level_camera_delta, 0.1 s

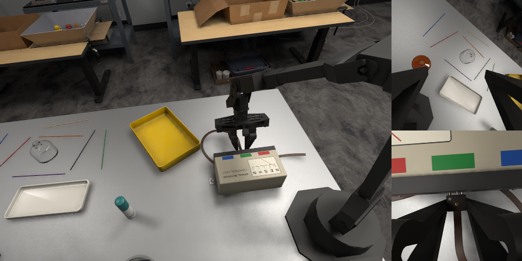R 103 520 385, 3 94 -34, -99 0 -10, 21. L -657 250 225, 0 79 61, 78 -38 49, 66. Camera 568, -5 74 67, 100 7 0

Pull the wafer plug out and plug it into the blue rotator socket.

R501496515504502502490 L500500500500500500500
